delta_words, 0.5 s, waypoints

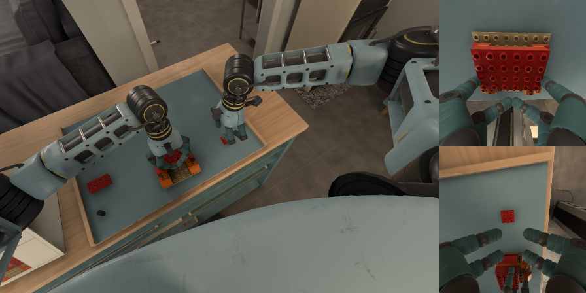R 20 530 323, -10 99 -4, 41 0 -91, 27, tips 19 -21 109, 19 22 109, -19 21 109, -19 -21 109. L -135 551 232, 9 98 -17, 87 0 49, 88, tips 19 48 130, 19 -56 130, -19 -6 124, -19 5 124. Base. Head -19 63. Camera 1446, 0 89 46, 100 0 0

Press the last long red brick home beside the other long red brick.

R left 1 away 2 tipaway 0 close 1t500500500i500500500m500499500r500501500 L left 1 up 2 tipnear 1 close 15t500474498i500543495m500507497r500494497 B500500500
